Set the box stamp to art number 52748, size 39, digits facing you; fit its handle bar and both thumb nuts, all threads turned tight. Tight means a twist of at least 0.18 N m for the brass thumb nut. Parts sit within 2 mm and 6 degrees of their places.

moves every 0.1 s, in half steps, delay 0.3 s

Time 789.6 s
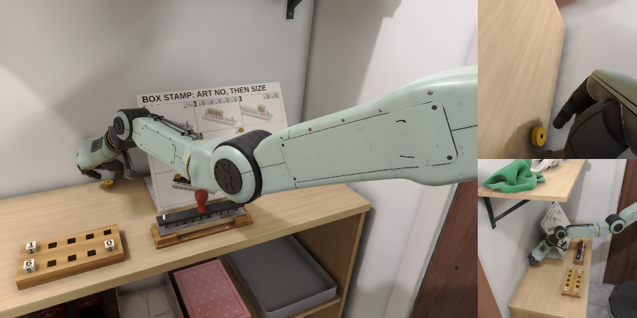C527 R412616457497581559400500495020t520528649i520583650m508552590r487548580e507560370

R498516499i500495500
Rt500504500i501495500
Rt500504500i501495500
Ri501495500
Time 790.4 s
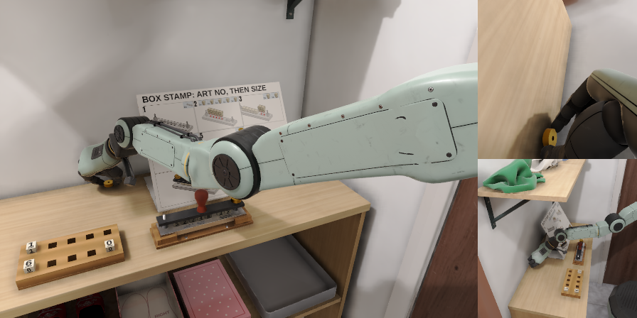C527 R412621457497581559400500495011t520534649i521576650m508552590r487548580e506559371

Rt501515496m500500496r500500496
R500492500i502486496m500500496r500500497
R500486500m500500496r500500497
R502488501m500500496r500501497
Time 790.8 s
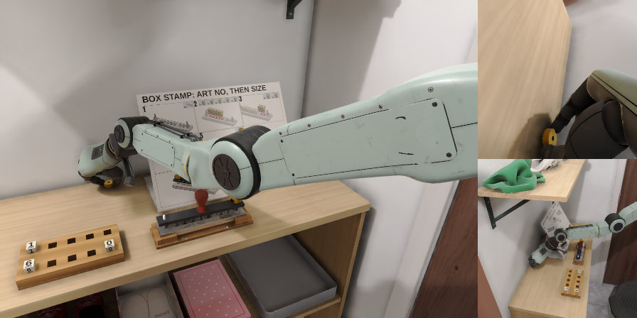C527 R412621457497581559400500495008t520536648i521575650m508552586r487548576e506559371

hold
Rm500500496r500501497
hold
Rm500500497r500501497
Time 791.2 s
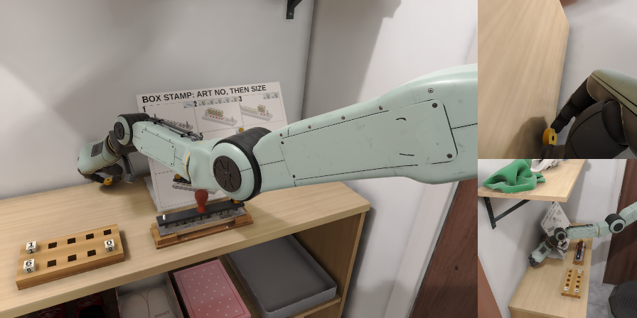C527 R412619457497581559400500495009t520536648i521575650m508552581r487549572e507560371

R500494500e500492500
R500482500m500501498r500501498e500480500
R500470500e500470500
R501460498e500464500
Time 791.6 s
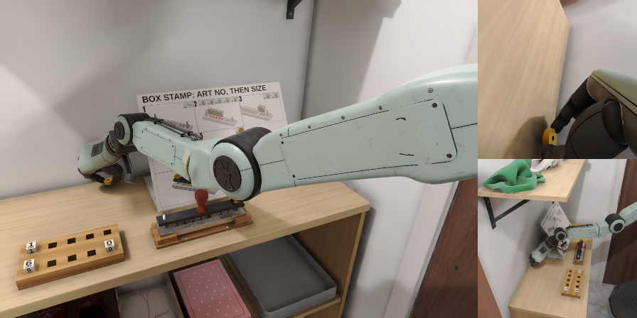C527 R412619457497581559400500495009t520536648i521575650m508552577r487550569e507559371

R501452498e500460500
R500446500e500458500
R500454500e500458500
R500458500e500458500
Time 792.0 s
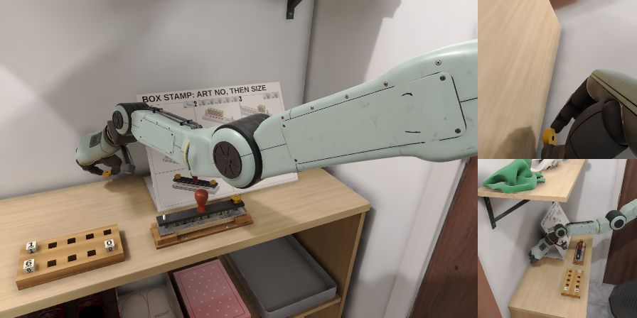C527 R412610457497581559400500495009t520536648i521575650m508553576r487551568e507551371

R500460500e500458500
R500458500e500458500
R500458500e500458500
R500458500e500460500
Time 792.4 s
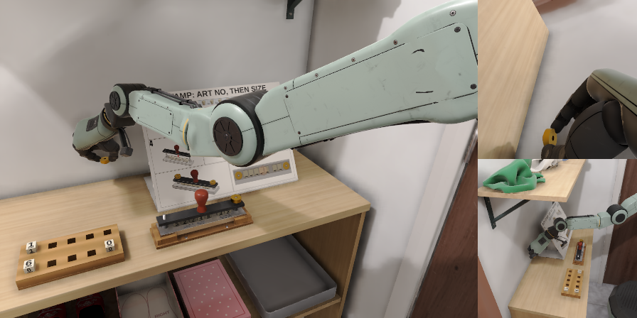C527 R412599457497581559400500495009t520536648i521575650m508553576r487551568e507542371

R501458498e500462500
R500460500e500458500
R500460500e499458502
R500458500e500460500
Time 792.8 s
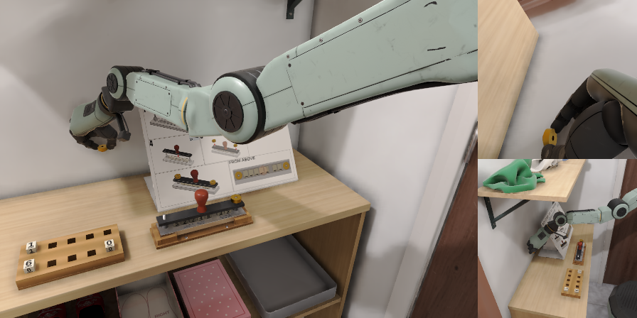C527 R412589457497581559400500495009t520536648i521575650m508553576r487551568e507533371

R500460500e500460500
R501462498e500460500
R501462498e500458500
R500468500e499454502
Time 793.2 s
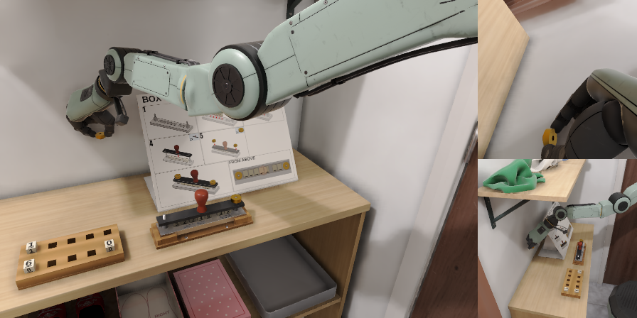C527 R412581457497581559400500495009t520536648i521575650m508553576r487551568e507524371

R502480501t502514496m500501500r500501500e499470502
hold
R500500500
hold
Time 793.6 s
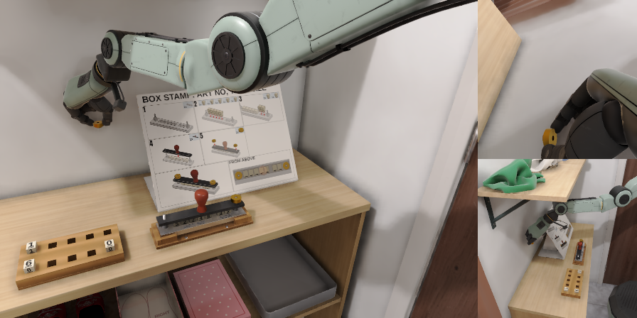C527 R412575457497581559400500495009t520536648i521575650m508553576r487551568e507516371

hold
hold
R510504483
R523510467
R534518453
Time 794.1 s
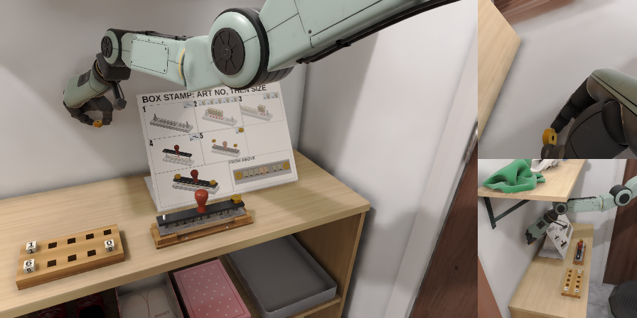C527 R412575457497581559400500495009t520536648i521575650m508554576r487552568e507516371

R540518450500498500500
R544524447
R550526444500496500500
R563532435498490499500
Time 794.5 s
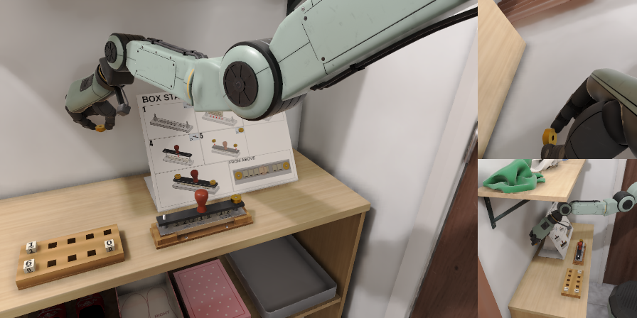C527 R418578448496581559400500494009t520536648i521575650m508554576r487552568e515531362

R573536427498486499500
R580540422501482498500
R588546418501478498500
R591550415498478499500
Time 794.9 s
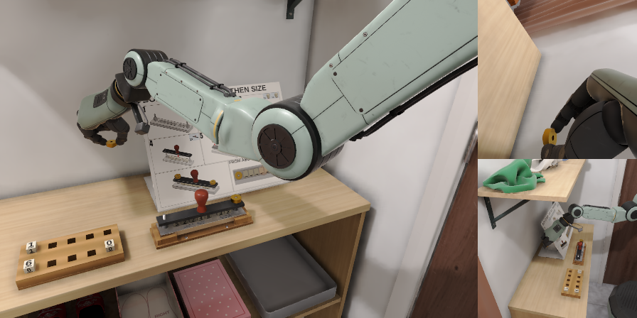C527 R429584436493581558401499489009t520536648i521575650m508554576r487552568e528547351

R591552415498478499500
R585550423498482499500
R572546432498490499500
R552538450
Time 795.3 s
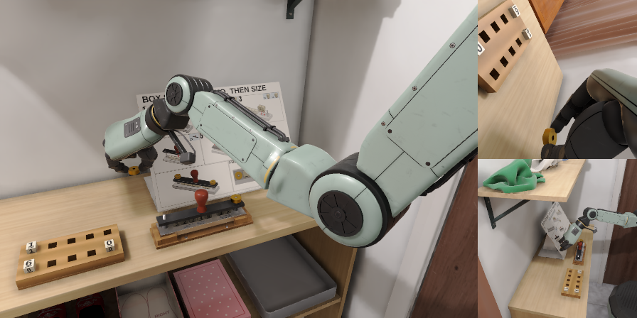C527 R450595415482580557404499471009t520536648i521575650m508554576r487552568e548559335

R530528469499498497500
R514514485
hold
hold
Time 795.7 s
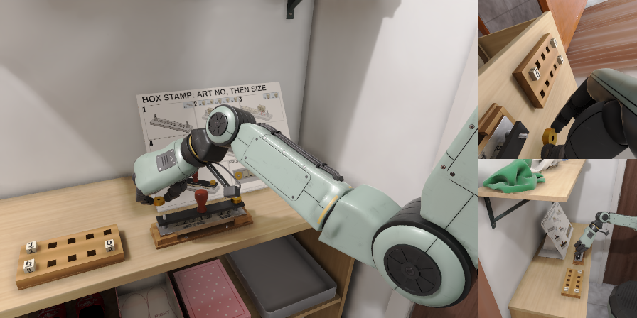C527 R462603404480581556406500466009t520536648i521575650m508554576r487552568e559563324

hold
R499504502498500503500
R499508506499500506500
R500508504
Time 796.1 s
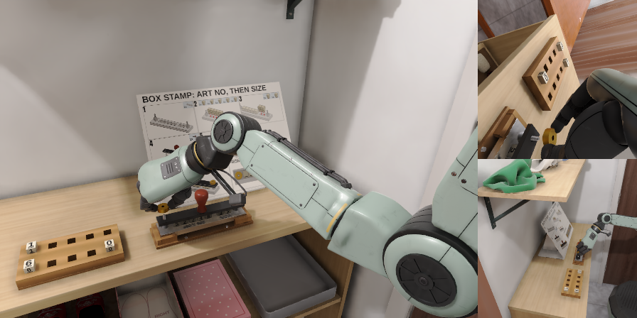C527 R463603404480581555406500466009t520536648i521575650m508554576r487552568e559563323

R502506501
R500506500
R500506500
R500506500
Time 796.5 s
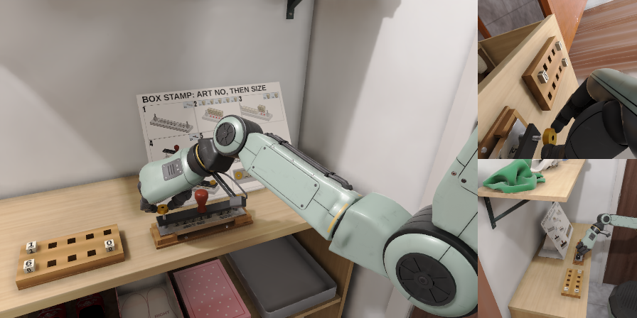C527 R462605404478581555406497466009t520536648i521575650m508554576r487552568e560563324

R502506501
R501508498
R501510498
R500506500
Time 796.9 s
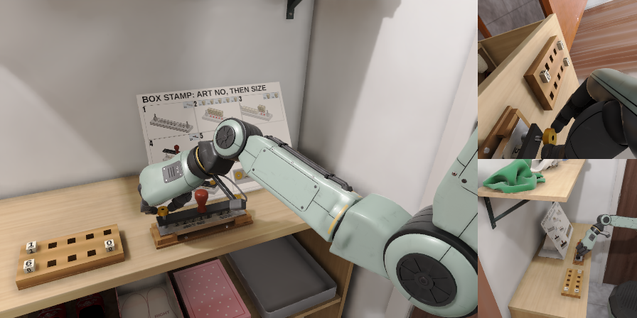C527 R462606404478581555406497466009t520536648i521575650m508554576r487552568e560563324

hold
hold
R500500500t501510498i501489497
R500502500t500503499i500496499
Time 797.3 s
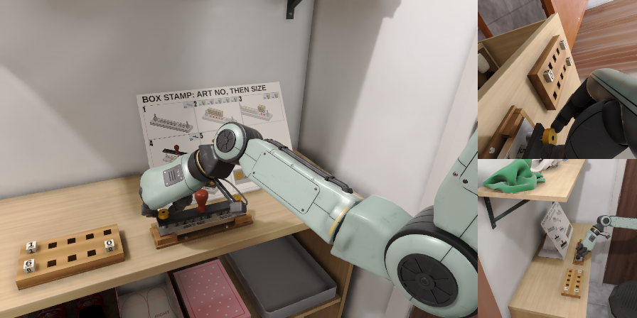C527 R462608404478581555406498466009t520536648i521575650m508554576r487552568e560563323

Rt500499500i500501500
hold
Ri500501500
Rt500499500i500501500
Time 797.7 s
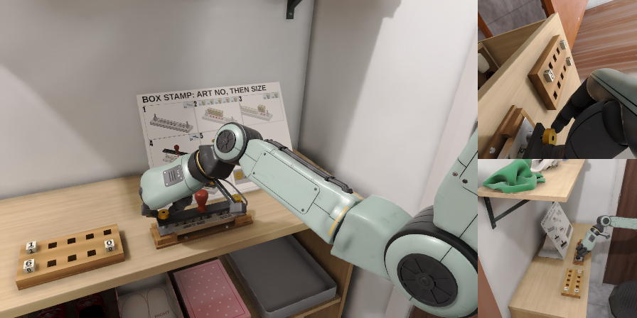C527 R462608404478581555406498466010t520535648i521575650m508554576r487552568e560563323

R500498500t500497500i500503500
R498494499t500493500i499508500m500499503r500499503
R500484500t500490500i499510500m500497505r500499506
R500476500498498499500t500489500i499511499m500498509r500499506
R501482503488486488500t499494500m500499509r500499507
R499490506477472479500i499504500m500501507r500499506
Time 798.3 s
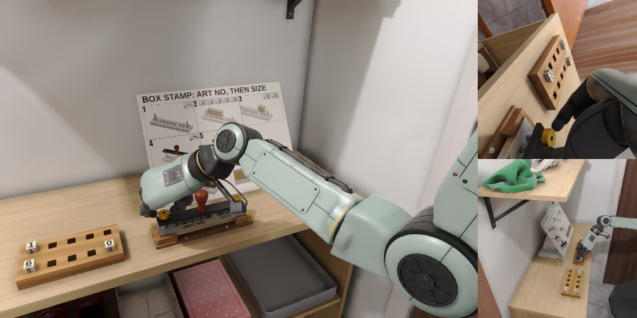C527 R462606404478581555406497466021t520528648i520584650m508553579r487551570e560563323

R497494510471464475500m500501505r500498505
R497496510467460473500
R498494508468462471500
R499494506470466472500
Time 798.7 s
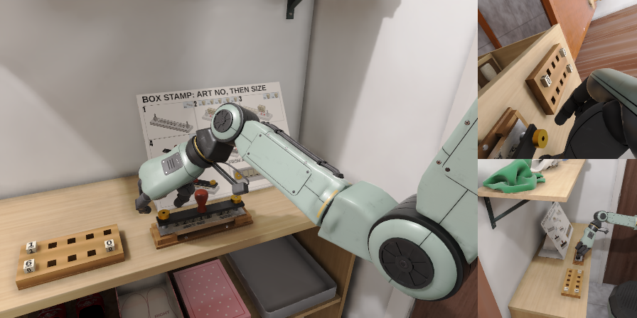C527 R462604404479588543412502453031t519522648i519591650m508552587r487550578e551560335

R498496503471468475500
R498498503476472478500
R495500504478476482500
R496500502482480484500
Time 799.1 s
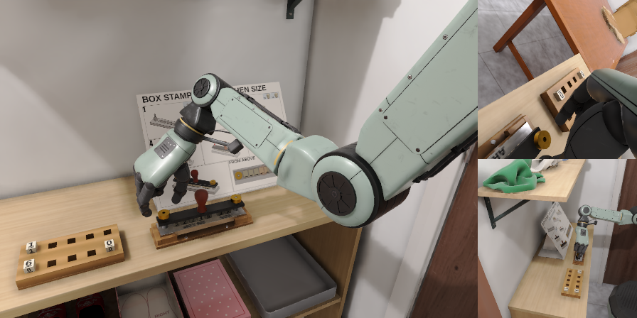C527 R462604405490598517429505430031t519522648i519591650m508552589r487548579e537549354

hold
hold
R503498499500500500500
hold
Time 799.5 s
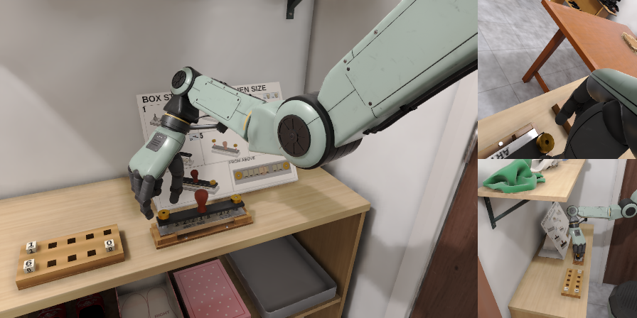C527 R462604405501600502443502418031t519522648i519591650m508552589r487548579e528539365

R500500500
Rt500495501i501507501m499500507
Rt500483502i504517502m498508530
R500500500t500474501i508526501m497537553
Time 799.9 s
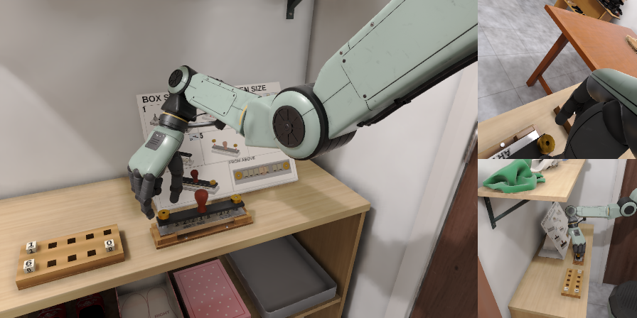C527 R462603404501600502443502418031t519522648i519591650m508552589r487548579e528539365

Rt501473499i507526498m499561552
Rt500481497i507517497m502558529
Ri505508498m503541508
Rm502520499
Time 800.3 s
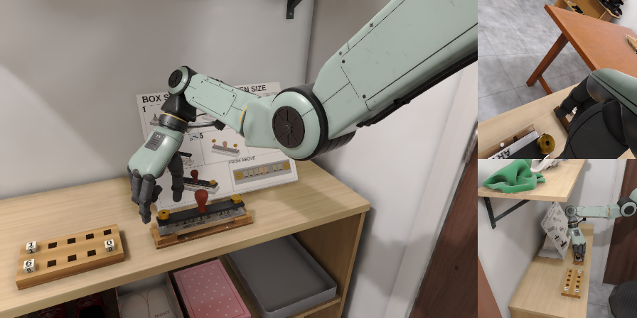C527 R462604404501600502443502418084t519497650i526617651m505583643r487548579e528539365

hold
Rt500499500
hold
Rt500504501i500499500m500499500
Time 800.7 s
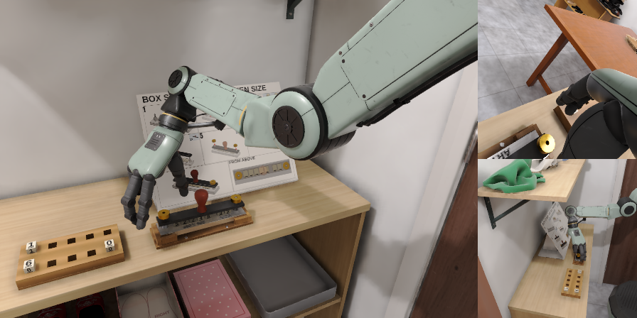C527 R462604405501600502443502418115t519488648i531625649m508624650r487548579e528539365

R500500500500498500500t500509501i500496500m500495500
R500502500500496500500t500511501i500493500m500492500
R500502500500496500500t500511500i500491500m500489500
R500502500500494500500t500511500i500490500m500489500
R500502500500494500500t500511500i500490500m500489500
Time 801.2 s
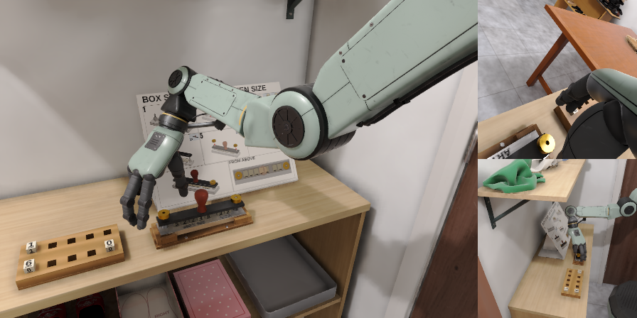C527 R462604405501600502444502417110t519493649i531622650m508623649r487548579e528538365

R500502500500494500500t500511500i500490500m500489500
R501502498500494500500t500511500i500489500m500489500
R500502500500492500500t500511500i500489500m500489500
R500504500500492500500t500510500i500489500m500489500
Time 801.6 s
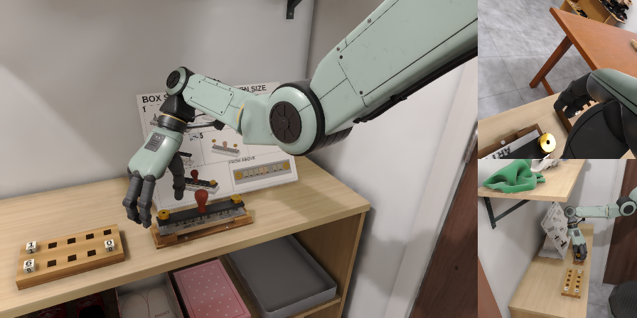C527 R462604405501600502448502415080t519509649i531608650m508608649r487548579e527537366

R500502500500492500500t500509500i500489500m500489500
R500502500500492500500t500508500i500489500m500489500
R500504500500492500500t500508500i500489500m500489500
R501504498500492500500t500499500i500500501m500499500
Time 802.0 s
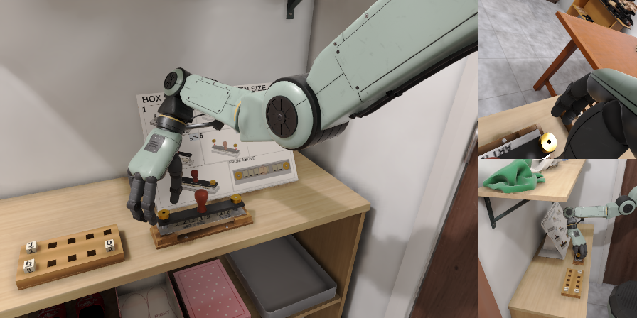C527 R462605404501600502452502412057t519520649i531596650m508596650r487548579e525535367

R501504498500492500500t501504499i500498500m500498500r500500499
R500502500500490500500t500499500i500499500m500499500r500500501
R500502500500490500500t500504500i500494500m500495500
R500504500500492500500t500503500r500500501
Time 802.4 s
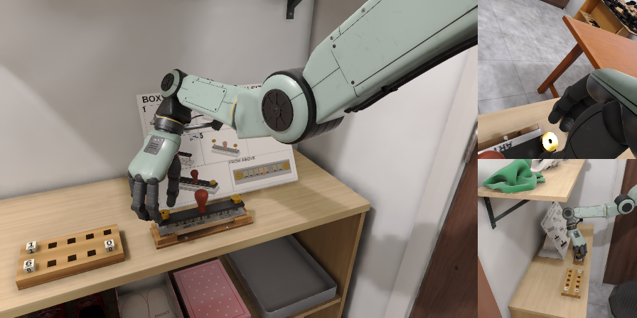C527 R462606404501600502458502409043t519525649i531588650m508587650r487548579e524533368

R500504500500492500500i500498500m500499500
R500502500500492500500t500499500i500499500
R500502500500494500500t500499500
R500504500500494500500t500504499i500497499m500497499r500500499
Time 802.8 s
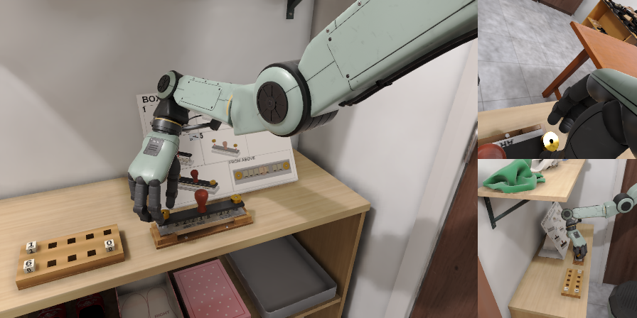C527 R462607404500600502465502406034t520529648i531582650m508582650r487548580e522531370

R500504500500492500500t501510498i499494499m500495499r500500496
R500502500500492500500t501512498i499494499m500494499
R500500500500494500500t500497501i500502501m500502501r500500501
R500502500500496500500t499495501m500503501
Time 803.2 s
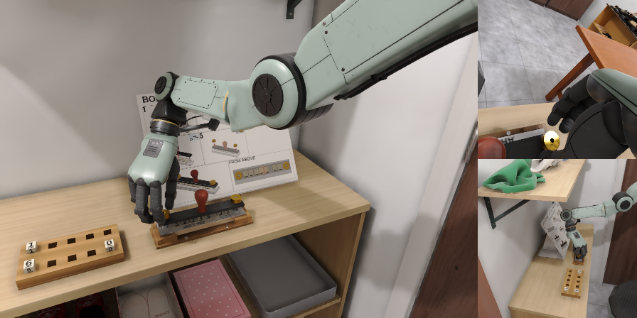C527 R462608404500600502469502405031t520531648i531580650m508582649r487548580e520528371

R501502498500496500500t499494502
Rt499498501
R500500500
hold
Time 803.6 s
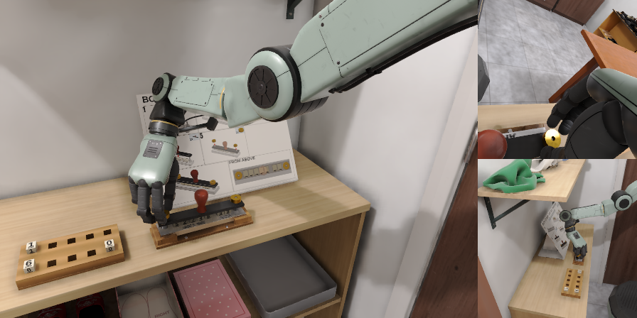C527 R462608404500600502473502404031t520531648i530581650m508581650r487548579e519527372

hold
R500500500500504500500t500505499i500496499m500498500
R500502500501506498500t500508499i500494499m500495500
R500502500500506500500i500494500
Rt500501500m500495500
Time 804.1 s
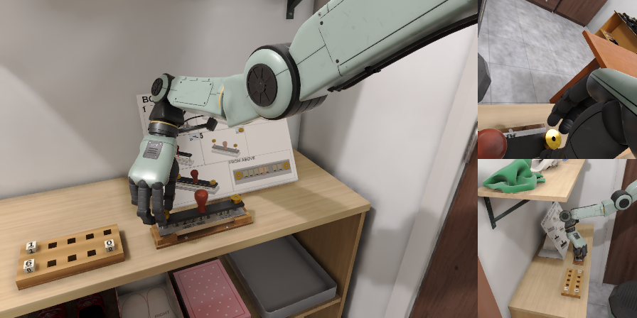C527 R462608404500600502473502404029t519532649i530579650m508581650r487548580e519527372

R500500500500502500500t501502500i500501500m500500499
Rt501509498i500498499m500498499r500500497
R500500500500502500500t502516496i499495498m500496498r500500496
R500500500500504500500t501513496i499496498
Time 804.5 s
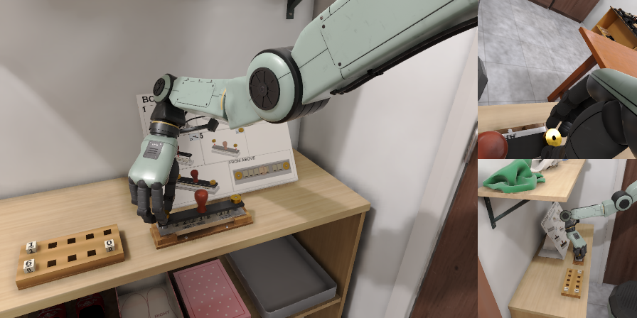C527 R462608405500600502470502405022t519534649i531575650m508576649r487548580e520528371

R499500497500508500500t501513496i499495498r500500496
R499500497500518500500t502513496i499494498m500497499
R499498497500534500500t503515495i499493498m500496498r500500497
R499498497500548500500t503516495r500501497
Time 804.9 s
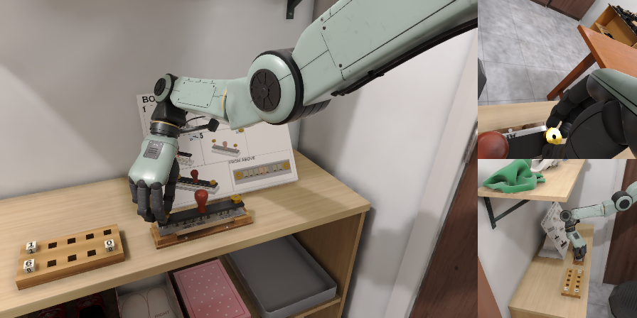C527 R462608405501600502467502406018t519537648i530575649m508574648r487548575e521529371

R499498497499558502500t503517495i499491498m500495498r500501497
R499498497499566502500t503518495r500501497
R498500499500568500500r500501497
R498500499502568501500t503517495
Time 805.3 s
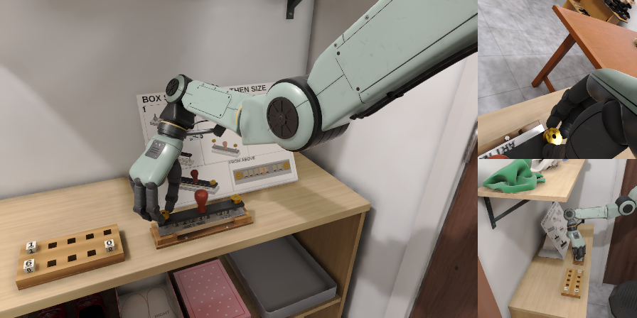C527 R462608405502600501433502426017t519538648i531575649m508573648r487549571e529539364

R498500499502568501500t503515496m499496499r500501498
R498498499499568502500t503514496i499493498m499497499r500502499
R498498499499568502500t503513496i499494498m500498499
R498500499502568501500t503512497m500499500
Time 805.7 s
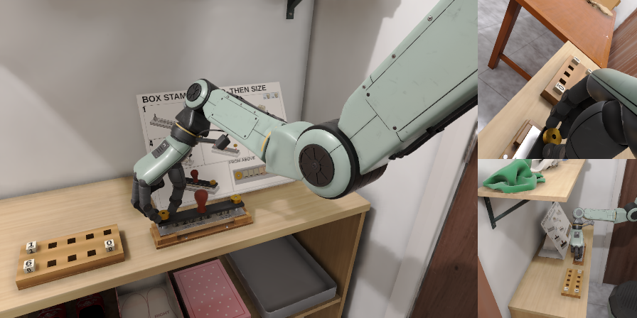C527 R462609405503600501407503463017t518538648i531575649m508573648r487550568e539551352

R498500499502566501500
R498498499502566501500t504511497i499495499
R498500499502566501500
R497500501502564501500t504510497
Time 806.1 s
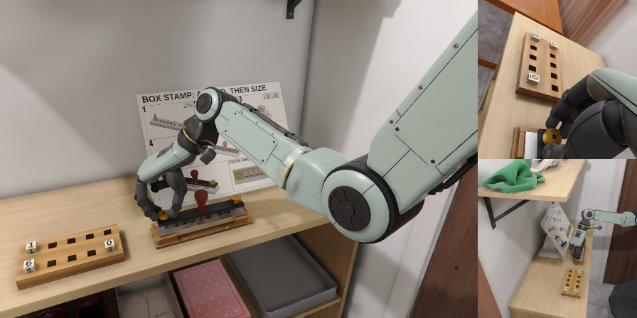C527 R463608405502600499402502519017t518537648i531575649m508573648r487552568e546557341

R497498501500560500500
R498500499500558500500t503510498m500499500
R497500501503558499500
R499500502503560499500
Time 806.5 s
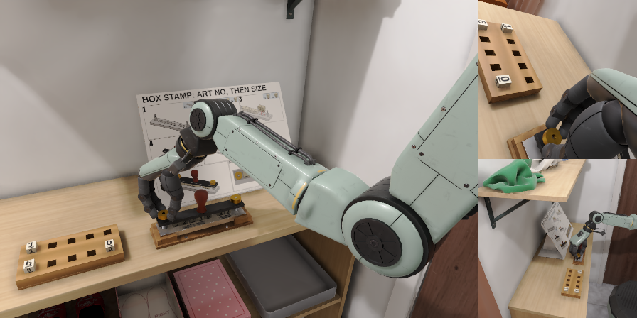C527 R463609405501600498421503562018t519537648i531575650m508573648r487552568e550560332

R500500500500560500500
R500500500500562500500t503509498i499496499
R500500500501564498500t502507498m500500499
R500500500501566498500
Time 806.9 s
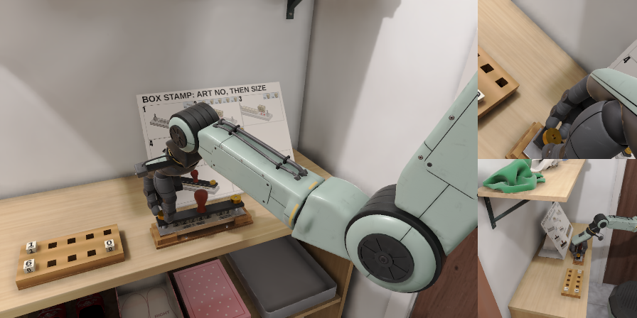C527 R463608405500600498451502587017t519537648i531575650m508573649r487552568e548561329

R499500502501568498500t502506499m500501500
R499500502499568497500t502507498
R500500500498568499500t502509498i499495498m500499500
R500500500501568498500
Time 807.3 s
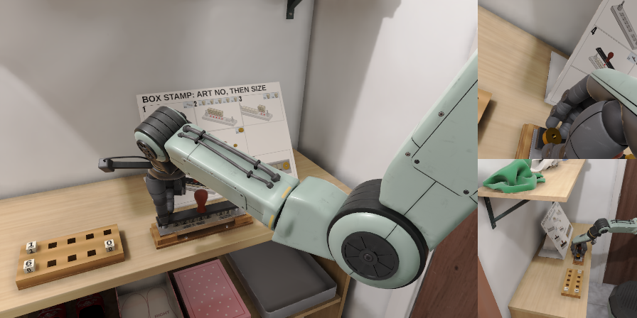C527 R463609405499600498505502600018t519537648i531575650m508574648r487552568e541558330

R502500501501568498500t502510497i499494498m500497499
R502500501498568499500t503511497
R500500500498568499500t503512497i499493498
R500500500499568497500
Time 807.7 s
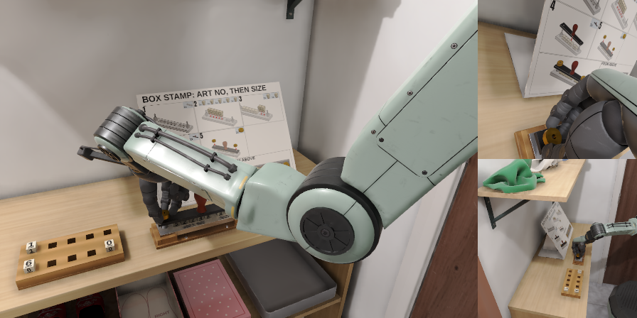C527 R463609405498600499548502588018t519537648i531575649m508573648r487552568e528553335

R502500501499568497500
R502500501498568499500
R502500501498564499500
R502500501498554499500
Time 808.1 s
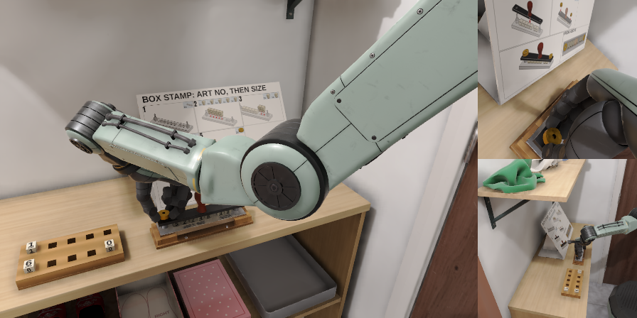C527 R463609404498600500588502547017t519537648i531575649m508572648r487552568e515542343

R503500499498540499500
R503500499498522499500
hold
hold
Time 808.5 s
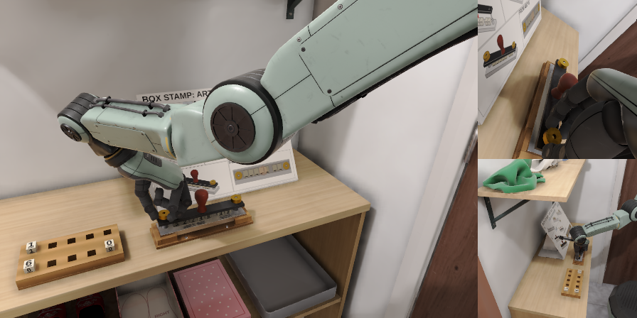C527 R462609404498600500599502514017t519537648i531575649m508572648r487552568e505530351

R503500499500496500500t502507498i499495499m500499500
R502498501500492500500t500502500i500499500
R502498501500486500500t500499500i500501500m500501500
R502500501500480500500
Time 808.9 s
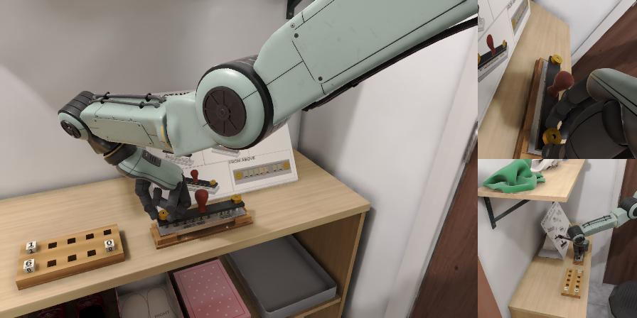C527 R463609404498600500599502514018t520537648i531575650m508572648r487552568e505529352

R502498501500468500500i500501500m500502500
R502498501500456500500t500500499i500501500
R502500501500444500500t500498500i500503500m500503500
R502500501500434500500
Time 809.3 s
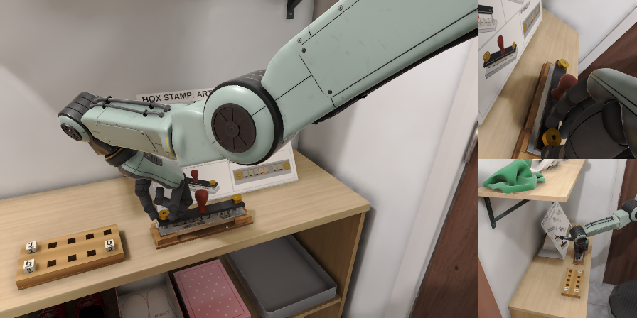C527 R463608405498600499594502534021t520535649i531576650m508574648r487552568e509535348

R502500501502430501500t500498500
R500500500502428501500
R500502500502430501500m500501500r500499501
R500502500502430501500i500501500m500502501r500498505
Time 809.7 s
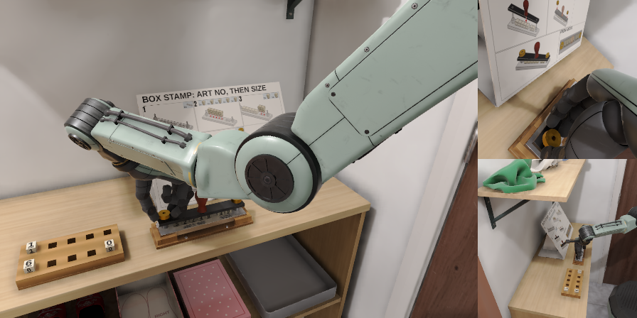C527 R463608405499600498566503575026t520533648i531579650m508577648r487552568e520547339

R500500500502430501500m500503501r500497508
R499500502502430501500r500497508
R499500502501430503500r500499506
R500500500501430503500r500500504
